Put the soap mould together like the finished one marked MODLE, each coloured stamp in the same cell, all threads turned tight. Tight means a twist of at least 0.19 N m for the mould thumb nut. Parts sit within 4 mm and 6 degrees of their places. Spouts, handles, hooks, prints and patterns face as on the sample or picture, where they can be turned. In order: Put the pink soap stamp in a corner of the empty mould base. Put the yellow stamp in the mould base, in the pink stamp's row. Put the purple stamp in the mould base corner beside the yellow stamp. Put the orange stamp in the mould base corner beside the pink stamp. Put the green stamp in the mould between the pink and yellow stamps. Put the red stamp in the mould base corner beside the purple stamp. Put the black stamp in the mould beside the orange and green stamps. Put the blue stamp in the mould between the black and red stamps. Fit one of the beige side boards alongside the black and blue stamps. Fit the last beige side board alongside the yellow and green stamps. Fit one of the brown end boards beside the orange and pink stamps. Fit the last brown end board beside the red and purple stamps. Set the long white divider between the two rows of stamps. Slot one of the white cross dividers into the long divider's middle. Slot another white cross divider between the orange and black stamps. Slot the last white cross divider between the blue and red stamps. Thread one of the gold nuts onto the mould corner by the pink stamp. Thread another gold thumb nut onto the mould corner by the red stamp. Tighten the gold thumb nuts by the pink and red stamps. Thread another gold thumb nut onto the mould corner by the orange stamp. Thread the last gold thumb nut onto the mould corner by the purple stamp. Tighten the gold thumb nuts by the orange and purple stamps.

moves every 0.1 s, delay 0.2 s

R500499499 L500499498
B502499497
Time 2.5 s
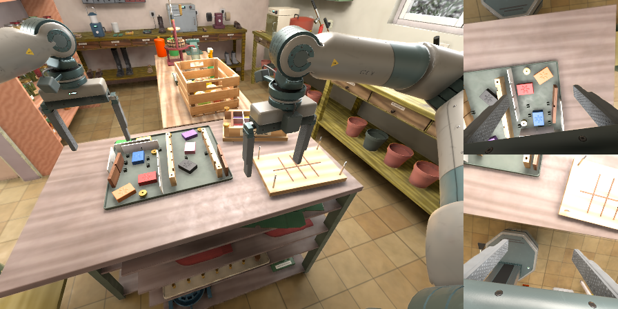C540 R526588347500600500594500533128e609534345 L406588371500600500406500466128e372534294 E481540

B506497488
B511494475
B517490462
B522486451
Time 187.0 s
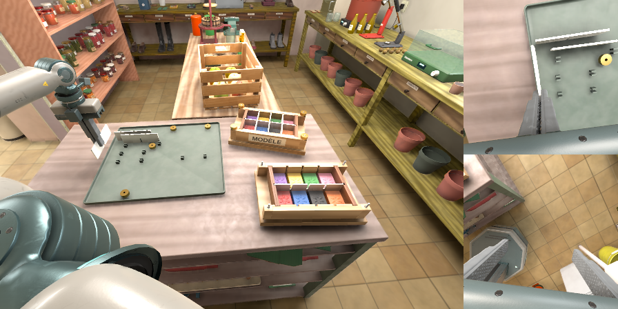C545 R632600258500600500583500444128e656544177 L381619392500600500600500510003e354558311 E534545

L563481481499501500500
L567490480e508497517
L569495480e510497521
L570498480500501499500e512496524
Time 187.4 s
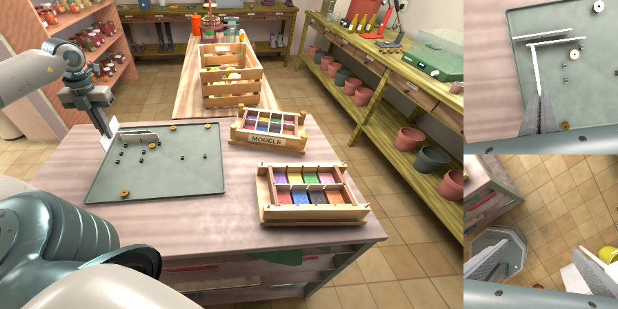C545 R632600258500600500583500444128e656544177 L398612388499600500600501509003e356556315 E534545

L570499480e515494527
L570500479500501499500
L570499479
L570499479499501499500
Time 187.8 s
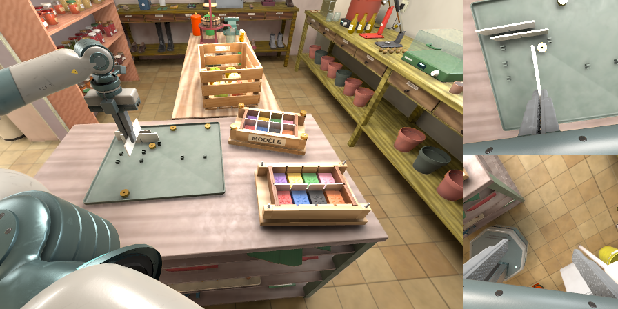C545 R632600258500600500583500444128e656544177 L424612381499600501600501508003e360555323 E534545

L570499480
L570499480500501499500
L569499480500501499500
L569499480
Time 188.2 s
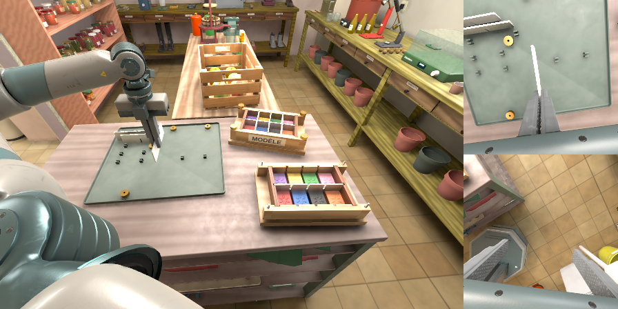C545 R632600258500600500583500444128e656544177 L444612375499600500600501507003e369551336 E534545

L569499480500501499500e549486546
L569499480
L569499480500502499500
L569499479
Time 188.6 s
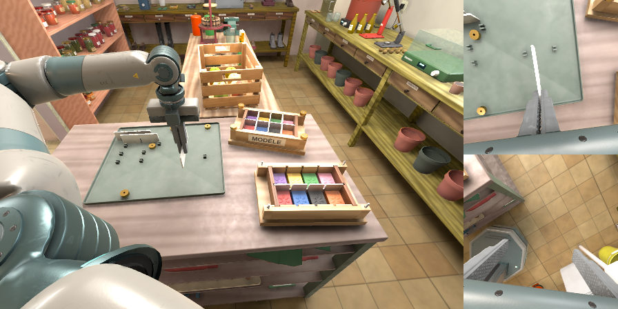C545 R632600257500600500583500444128e656544177 L467612369500600500600500506003e384547351 E534545

L569499479e565487539
L569499480
L569499480500501500500
L569499480
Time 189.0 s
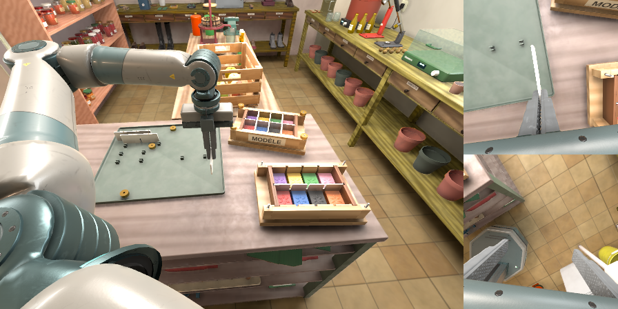C545 R631600257500600500583500444128e656544177 L492612362500600500600500505003e405542365 E534545

L569499480
L568499480500501499500e575493518
L568499480e575493513
L568499480500501499500e576492508
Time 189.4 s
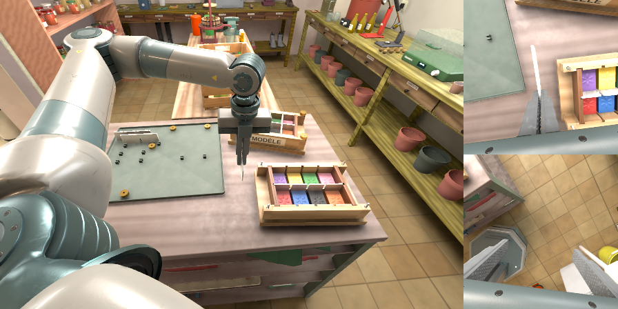C545 R631600257500600500583500444128e655544177 L512612357499600500600501504003e430540373 E534545

L568499480500501499500
L568499480
L567500481500501499500
L564502482
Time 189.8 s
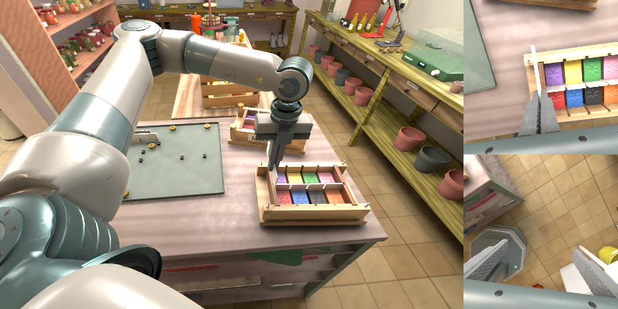C545 R631600257500600500583500444128e655544177 L535612351499600500600501503003e454537376 E534545

L556505484
L545508487
L530510491
L517510495500501499500
